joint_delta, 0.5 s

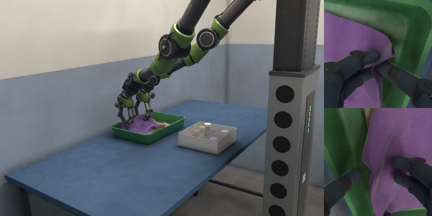R joints -17 36 26 -16 -23 -145, 669 -33 68, 1 14 -99, -100 4 0, 39, tips 0 -29 146, 12 28 146, -12 27 146. L joints -15 33 33 -25 -29 -143, 669 91 67, 0 0 -100, 100 7 0, 0, tips 0 6 143, 12 -6 145, -12 -6 145. Torso joints 796. Base. Camera -417 1225 555, 58 -77 -26, -80 -59 -3

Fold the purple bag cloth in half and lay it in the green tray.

R503438661550404443501t500499500i500500500m500501500 L500500501500500500500t500483490i500515493m500514493 B500500500
